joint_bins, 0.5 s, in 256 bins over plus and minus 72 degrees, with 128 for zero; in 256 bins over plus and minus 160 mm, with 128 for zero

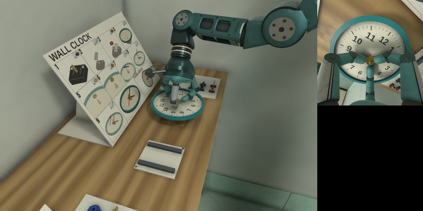R joints -41 39 50 39 -100 75, 396 368 909, 0 0 -100, 86 -51 0, 21, tips 0 -19 136, 16 9 136, -16 9 137. Torso joints 793. Base. Camera -207 576 1354, 79 -19 -58, -24 -97 -2

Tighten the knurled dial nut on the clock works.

125 146 91 112 121 83 35 128 128 128 128 128 128 128 128 128 128 128 128 128
